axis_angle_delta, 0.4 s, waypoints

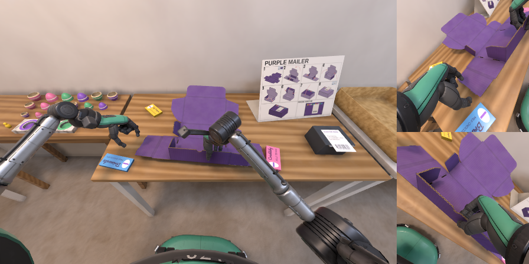R 418 -14 80, -24 2 -97, 96 13 -24, 0, tips 16 37 124, 21 50 124, 4 48 124, -12 45 121, -28 49 109. L 467 297 99, -13 -20 -97, -85 52 1, 32, tips 15 -14 124, 15 -80 125, 6 -43 74, -10 -41 66, -22 -39 59. Base. Head 3 43. Camera 120 5 550, 66 4 -75, 5 -100 0

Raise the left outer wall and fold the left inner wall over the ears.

right position: 1.7 -0.1 2.4; rotation: 0.05 1.00 -0.01 11.2; thumb: 0.1 3.0 -1.5; index: -0.2 -1.9 -1.0; middle: 0.1 -0.8 -0.5; ring: 0.1 -0.2 -0.1
left position: -2.0 3.2 -6.5; rotation: -0.69 0.45 -0.57 16.5; gripper: 3.6; thumb: 0.0 0.2 0.0; index: 0.0 -0.1 0.0; middle: 0.0 0.0 0.0; ring: 0.0 0.0 0.0; little: 0.0 -0.1 0.0
base: 0.0 0.0 0.0
